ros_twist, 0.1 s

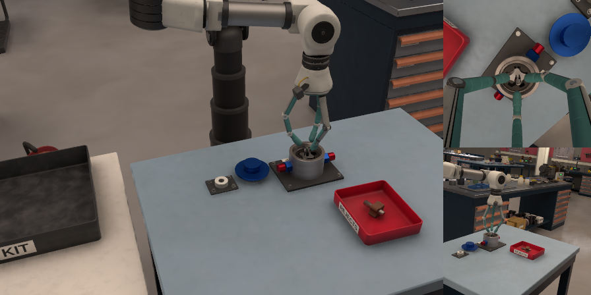R 590 -24 94, 0 -1 -100, -100 -9 0, 28, tips 0 -21 200, 17 10 199, -18 11 200. Camera 1407 -541 730, -78 28 -56, 36 93 -4

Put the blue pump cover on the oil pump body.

twist: {linear: {x: -0.003, y: 0.004, z: 0.005}, angular: {x: 0.03, y: 0.01, z: 0.00}}
gripper: {position: 0.029}
thumb: {thumb_x: 0.000, thumb_y: 0.000, thumb_z: 0.000}
index: {index_x: 0.000, index_y: 0.000, index_z: 0.000}
middle: {middle_x: 0.000, middle_y: 0.000, middle_z: 0.000}
